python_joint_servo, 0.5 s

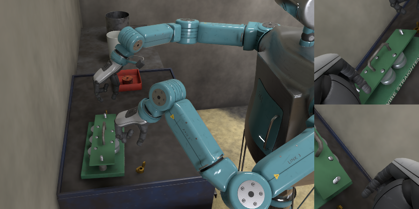R joints 93 28 -77 73 67 -67 29, 652 -140 95, -1 0 -100, 95 30 -1, 16, tips 16 25 124, 16 68 125, 6 43 74. L joints 69 24 -42 98 46 -92 32, 570 109 108, -1 -7 -100, -95 31 -1, 17, tips 15 -24 124, 15 -69 125, 6 -43 74. Torso joints 320. Base. Camera 556 764 688, -7 -82 -57, -100 9 1
right.servo_j([1.622, 0.486, -1.347, 1.271, 1.166, -1.167, 0.504])
right.gripper.move(0.016)
right.move_thumb(0.016, 0.025, 0.124)
right.move_index(0.016, 0.068, 0.125)
right.move_middle(0.006, 0.043, 0.074)
left.servo_j([1.204, 0.417, -0.731, 1.710, 0.807, -1.610, 0.553])
left.gripper.move(0.017)
left.move_thumb(0.015, -0.024, 0.124)
left.move_index(0.015, -0.069, 0.125)
left.move_middle(0.006, -0.043, 0.074)
torso.move(0.320)
base.move(0.000, 0.000, 0.000)

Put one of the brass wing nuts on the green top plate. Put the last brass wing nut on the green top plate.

right.servo_j([1.563, 0.475, -1.390, 1.255, 1.068, -1.113, 0.628])
right.gripper.move(0.017)
right.move_thumb(0.014, 0.025, 0.124)
right.move_index(0.015, 0.070, 0.125)
left.servo_j([1.072, 0.528, -0.747, 1.794, 0.867, -1.489, 0.332])
left.move_index(0.015, -0.070, 0.125)
left.move_middle(0.006, -0.043, 0.075)
